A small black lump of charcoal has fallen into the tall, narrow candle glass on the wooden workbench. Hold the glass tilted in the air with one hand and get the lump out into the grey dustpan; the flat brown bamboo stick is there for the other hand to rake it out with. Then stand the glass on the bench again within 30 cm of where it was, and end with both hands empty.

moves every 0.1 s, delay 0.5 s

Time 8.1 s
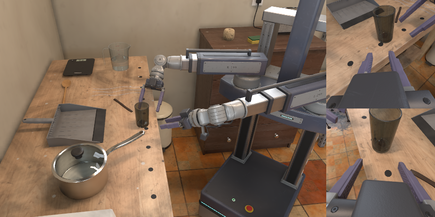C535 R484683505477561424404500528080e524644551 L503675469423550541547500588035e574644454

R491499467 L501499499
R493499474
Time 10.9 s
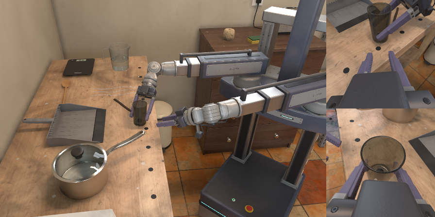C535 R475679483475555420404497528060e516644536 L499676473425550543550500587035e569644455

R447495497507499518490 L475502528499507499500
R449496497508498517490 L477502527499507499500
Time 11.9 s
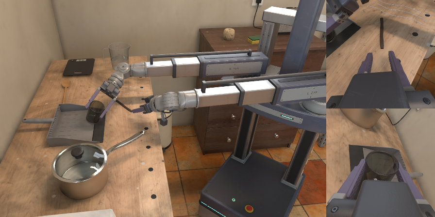C535 R425670480453541422421441517063e481644533 L471680503442557558571500571035e534644470

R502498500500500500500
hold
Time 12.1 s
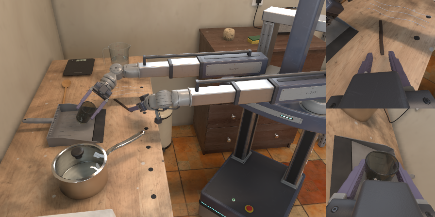C535 R416670479451540423426434512062e474644531 L467681507444558560573500568035e528644473

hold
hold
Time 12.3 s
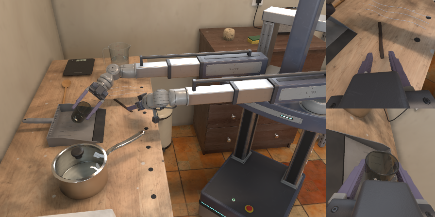C535 R413669479450540423429430510062e470644530 L466681509445558560574500567035e525644475

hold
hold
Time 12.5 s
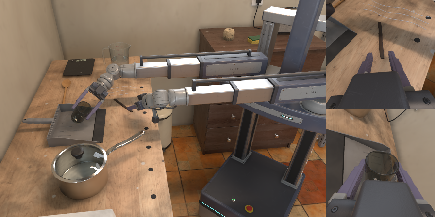C535 R414669479450540423429431511062e470644530 L466681509445558560574500567035e525644475

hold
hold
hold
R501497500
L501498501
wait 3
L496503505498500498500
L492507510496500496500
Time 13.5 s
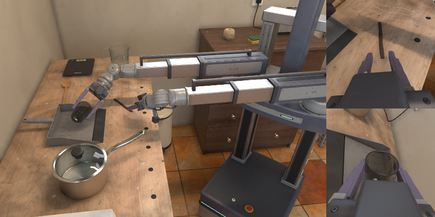C535 R414669479450540423429431511062e470644530 L466681509445558560574500567035e525644474

L490513513494500494500
L492516511492500493500
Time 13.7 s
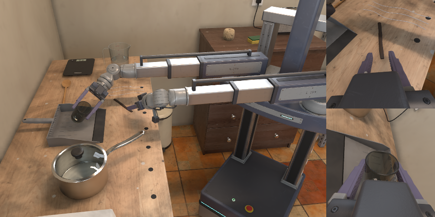C535 R414669479450539423429430511062e470644530 L466681509445558560574500567035e525644475

L495515507493500494500
L498510503495500496500
hold
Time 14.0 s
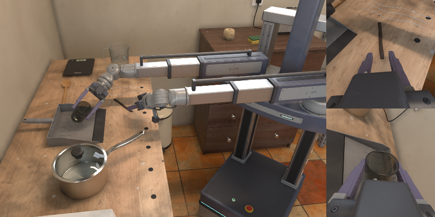C535 R414669479450539423429430511062e470644530 L466681509445558560574500567035e524644475

hold
hold
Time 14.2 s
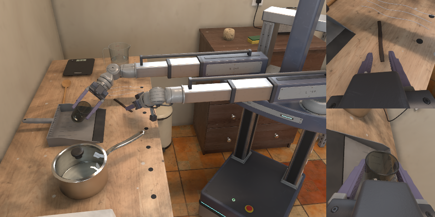C535 R414669479450540423429431511062e470644530 L463683512448563558574500567035e521644479

L501499499500500500465
hold
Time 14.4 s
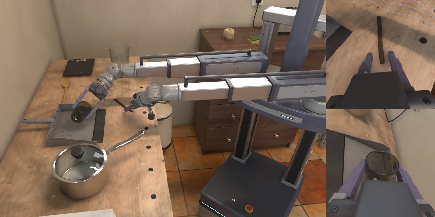C535 R414669479450540423429431511062e470644530 L461687514451569554574500567035e517644482

hold
hold
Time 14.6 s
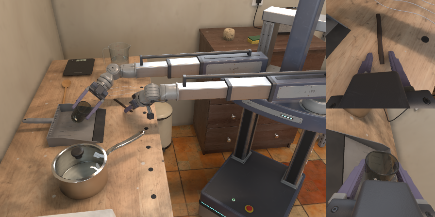C535 R414669479450540423429431511062e470644530 L461688514452570553574500567035e516644483

L502499501
hold
hold
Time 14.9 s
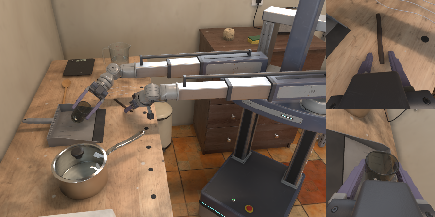C535 R414669479450540423429431511062e470644530 L461688514452571553574500567035e516644483

hold
hold
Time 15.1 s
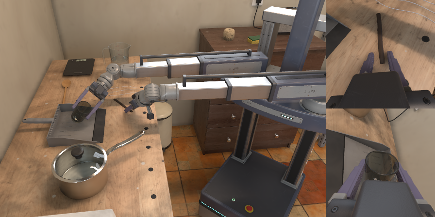C535 R414669479450540423429431511062e470644530 L461688514452571552574500567025e516644483

hold
R501496500 L501497500
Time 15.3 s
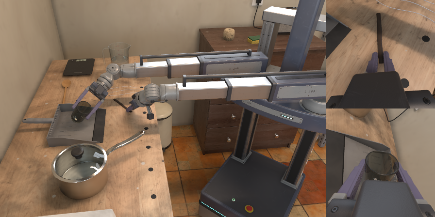C535 R414669479450540423429431511062e470644530 L461688513452571552574500567012e516644483

R501490500e500493500 L501491500e499493500
R501481500e500484501 L501481500e500484500
R502472500e500477501 L501472500e500477499
R502467499e501475501 L501468500e501475498
R501467499e501475501 L501467499e501475498
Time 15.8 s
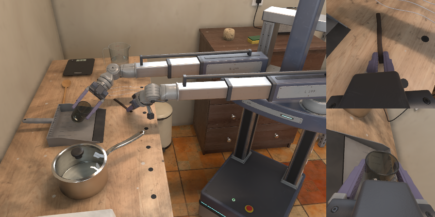C535 R414669479450540423429431511062e470644530 L461688514452571552574500567011e516644483

R500469500e500475501 L501470499e501475499
R501475500e499476500 L501476500e498476501
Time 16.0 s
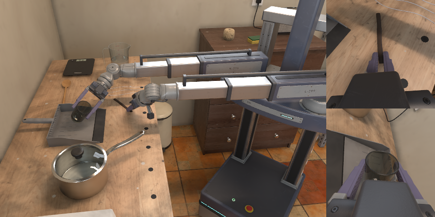C535 R414668479450540423429431511062e470643530 L461687514453571553574500567011e516643483

R501485500e499483499 L501485501e497483503
hold
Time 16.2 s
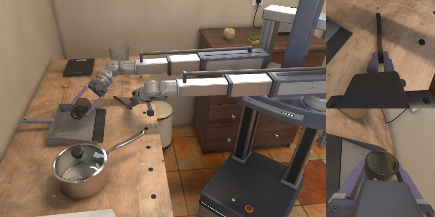C535 R414663479450539423429430511062e470638530 L461683514452570553574500567011e516638483

hold
L500499499
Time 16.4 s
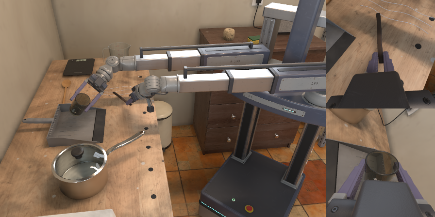C535 R414658479449538423429430511062e470633530 L461677514452570553574500567011e517633483

hold
L501498499
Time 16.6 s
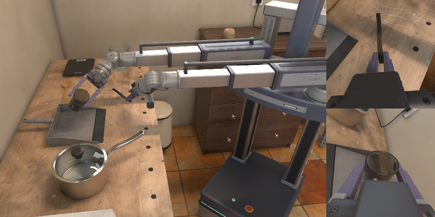C535 R414653479450539423429430511062e470628530 L461672514452570553574500567011e517628483

R502498500501500501500 L502498499
R504501500503498502500 L502498496502498499500
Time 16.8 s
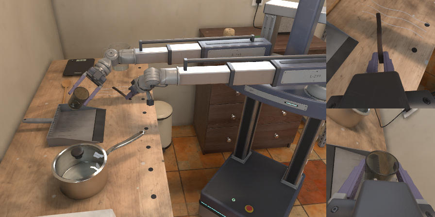C535 R414651479450540423429431511062e470626530 L461671514453571552574500567011e516626483

R505504500507496504500 L503497492503496498500
R506507500510495506500 L504496487504494497500
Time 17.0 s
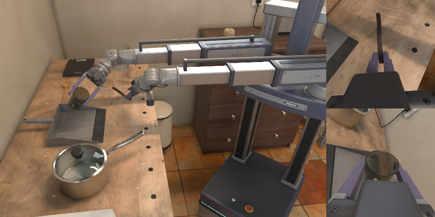C535 R414652479450540423429431511062e470626530 L461671514453571553574500567011e516626483

R506510502513494508500 L505496484505493497500
R506511504514493509500 L506495482506492496500
R505512505515492510500 L507496480507491496500
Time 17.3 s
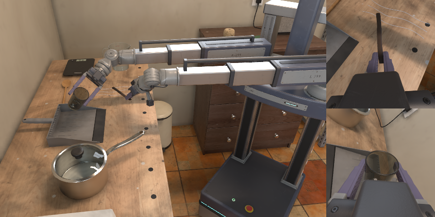C535 R414652479450540423429430510062e470626530 L461671514453571553574500567011e516626483

R503511506515492510500 L509496479506491495500
R501511506516492510500 L510496480506492495500
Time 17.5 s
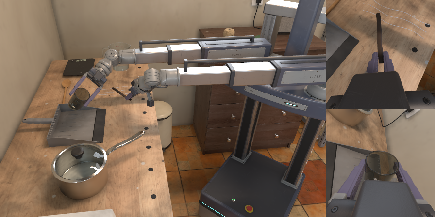C535 R414653479451541424430428506062e470626530 L462671513452570553572497569011e517626482

R500510506516492510500 L511496480506492495500
R499510506515492510500 L512497482507492495500
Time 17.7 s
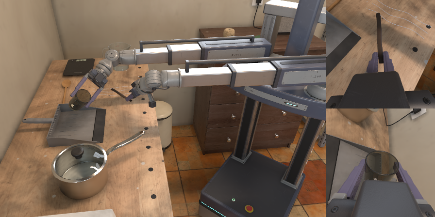C535 R415655479451545425434425498062e471626529 L462670510451570553569494572011e518626479

R499509506515493510500 L512497483507492495500
R498509505515493511500 L513497483507492495500
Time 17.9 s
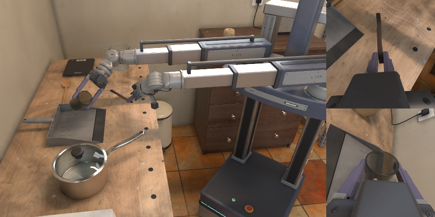C535 R416658481452549427440421487062e471627529 L464670506450568553564488576011e520627476

R498508504516492511500 L512498485507493494500
R499507503516492510500 L511497486507493494500
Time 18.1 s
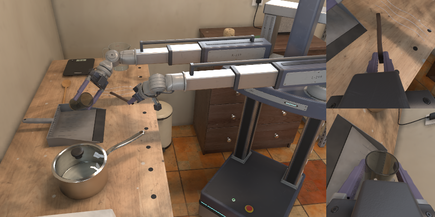C535 R416660482452553430447419475062e471626529 L466669502449568553559483579011e522626472

R500506503515492510500 L508496486507492494500
R503505503515492510500 L506496486507492495500
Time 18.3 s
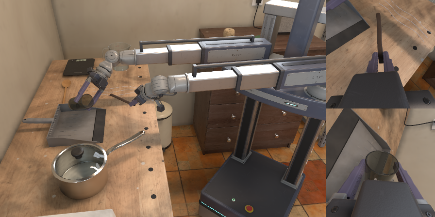C535 R416662483452557433454419464062e471626528 L468669498449567553554477581011e525626469

R506506503515492510500 L502496485507491496500
R509506502515492509500 L497496484507490496500
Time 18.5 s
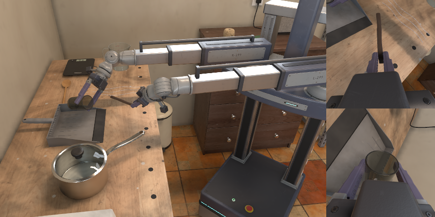C535 R415665484451560437462420454062e471626527 L470668495448567553549472583011e527626466

R512505502514492508500 L492494483507490497500
R514504504513493506500 L488494483506491498500
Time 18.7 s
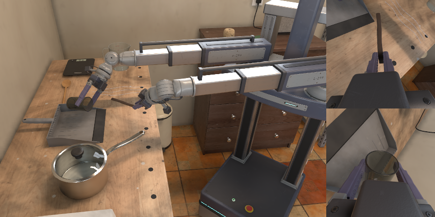C535 R415666485450563441470423443062e471627526 L472668492448566554543465583011e529627464

R514504504511494505500 L486494484504492500500
R512502503508495503500 L488495488503493500500
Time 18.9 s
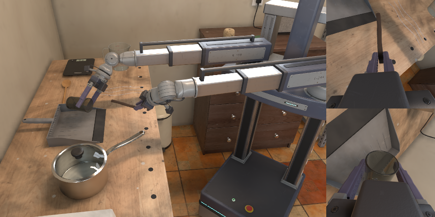C535 R415667485450565443477427436062e472626525 L473668490448566554538461584011e530626461

R508500502 L494496493
hold
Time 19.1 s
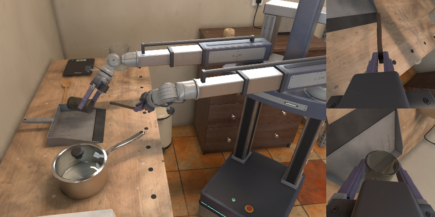C535 R416669486448567447485432428062e474627523 L473667487446565554532456584011e531627459

R501498500 L501498500
hold
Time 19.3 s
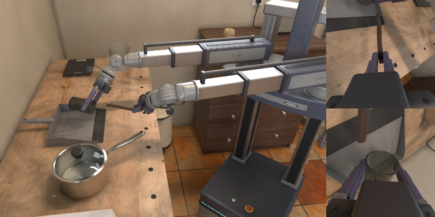C535 R418670486447569451493439421062e477626522 L471666484444563554525452584011e530626456

hold
hold
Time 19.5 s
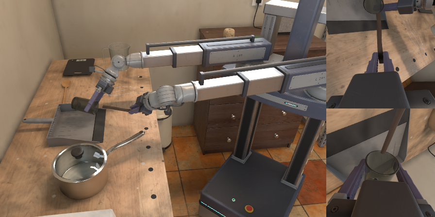C535 R421672487447571454498445416062e479626521 L468666480441562552520449584011e529626455

L492499500498502501500
L481500500496503502500
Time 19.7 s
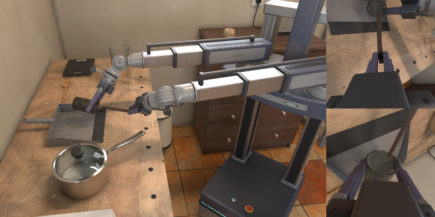C535 R422672488447572454499446416062e480626521 L467665479440562551519448584011e529626454

L469500501496504502500
L463499503498503502500
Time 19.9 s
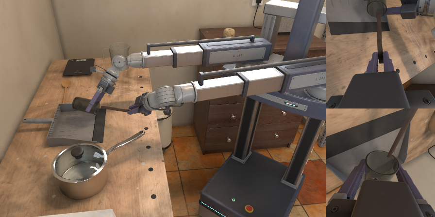C535 R422672488448572454499446416062e479626521 L467665480440562551519448584011e529626454

L461496506502502500500
L462494510505500499500
L466493510506500499500
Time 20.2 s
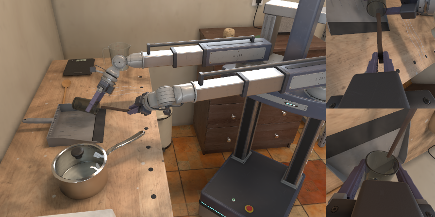C535 R422672488448572454499446416062e479626521 L466665480441562551520449584011e528626454

L472493509506500499500
L483493505508501496500
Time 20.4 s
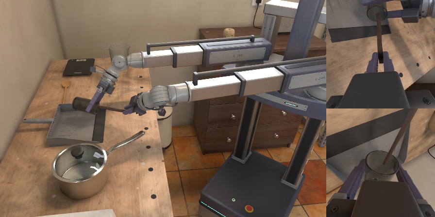C535 R422672488448572454499446416062e479626521 L460666480441562551523452585011e522626454

L492493504511501493500
L498493502512502491500
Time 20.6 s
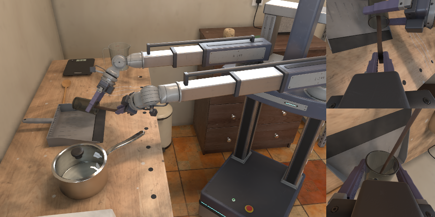C535 R422672488448572454499446416062e479626521 L454666480441562552524452585011e513626454

L499492503512502490500
L499494502511502490500
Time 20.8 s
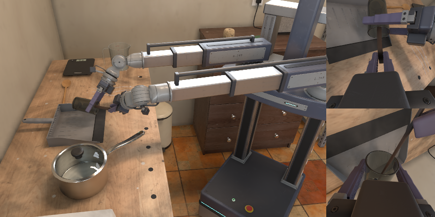C535 R422672488448572454499446416062e479626521 L445665483442561555523448582011e506626455

L499495501509502490500
L503495500508501491500
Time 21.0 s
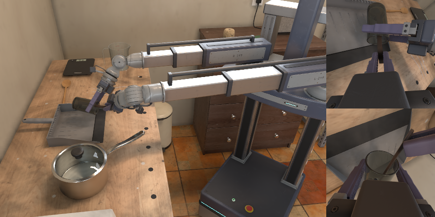C535 R422672488448572454499446416062e479626521 L440664484444559558523444579011e500626454

L507495499508499490500
L510494499509498490500
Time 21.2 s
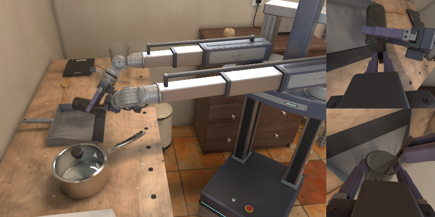C535 R422672488448572454499446416062e479626521 L440663485447558562520438576011e497626451

L511493498509497489500
L510493498509497489500
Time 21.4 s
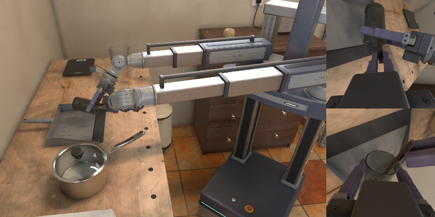C535 R422672488448572454499446416062e479626521 L439662485453556568516429569011e493626449

L509494498507497491500
L507498499501498500500
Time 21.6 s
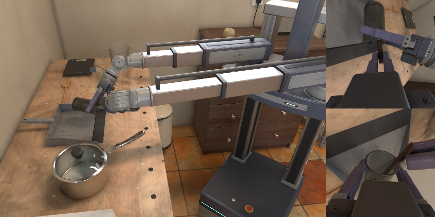C535 R422672488448572454499446416062e479626521 L439661485457555572512425565011e490626447

L507501500494499508500
L506503501490500514500
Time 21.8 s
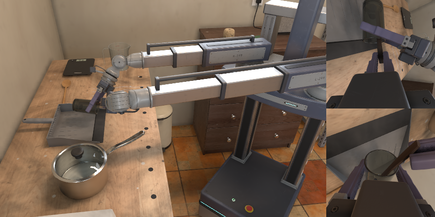C535 R422672488448572454499446416061e479626521 L441661485460554574505421561011e490626446

L505502501489500514500
L503501501492500510500
